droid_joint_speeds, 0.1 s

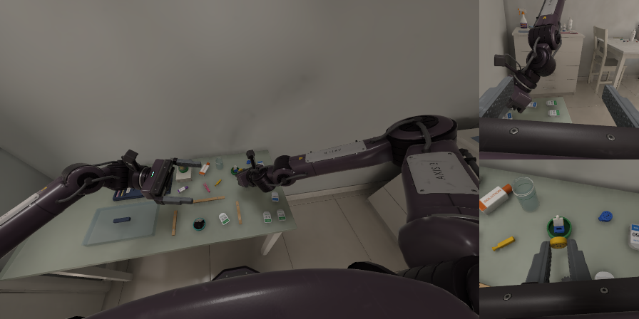R joints 88 41 -125 110 -12 -41 -66, 544 -85 79, 68 25 -69, 35 -94 0, 19. L joints 35 65 -47 110 -42 54 -139, 398 84 272, -19 -98 -7, -98 19 -2, 110. Torso joints 710. Base. Head -9 50. Camera 131 -11 666, 64 -10 -77, -15 -99 0

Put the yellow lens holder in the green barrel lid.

[-0.05, -0.23, 0.17, -0.37, -0.17, 0.19, 0.11, 1.00, 0.00, 0.00, 0.00, 0.00, 0.00, 0.00, 0.00, 0.00, 0.000, 0.000, 0.000, 0.00, 0.00, 0.00]
